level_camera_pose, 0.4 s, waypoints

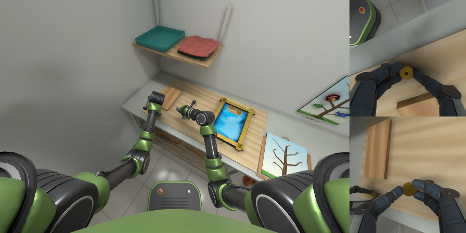R 52 637 471, -18 82 54, 85 41 -33, 15, tips 0 -16 143, 12 17 145, -12 17 145. L -138 713 526, 0 100 0, -51 0 86, 18, tips 0 17 144, 12 -18 146, -12 -17 146. Base. Head 0 55. Camera 1538, 0 82 57, 100 0 0
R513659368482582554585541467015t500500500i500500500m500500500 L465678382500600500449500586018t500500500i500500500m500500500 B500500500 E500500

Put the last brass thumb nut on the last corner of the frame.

R513659368482582554585541467000t500516494i500483493m500483493 L465679381500600500449500586000t500481492i500519493m500518494
